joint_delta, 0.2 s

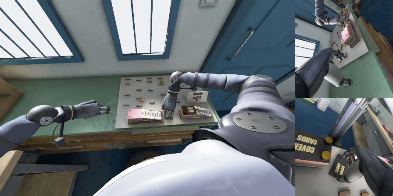R joints 51 67 -75 109 107 -82 -103, 327 -271 27, -1 1 -100, -75 66 1, 60, tips 15 11 125, 23 84 126, 6 87 125, -10 40 63, -21 40 57. L joints 60 62 -77 124 81 -40 -46, 437 119 109, 38 -11 -92, 10 99 -8, 72, tips 15 -3 124, 24 -90 125, 6 -90 126, -10 -40 66, -21 -39 60. Torso joints 696. Base. Head -23 55. Camera 116 -28 597, 53 -22 -82, -39 -92 0

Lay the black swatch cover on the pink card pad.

R497498497494498502496485t502527495i499486499m499484497r500500498l500501498 L501498500499500498501500t500500500i500500500m500500500r500500500l500500500 B500500500
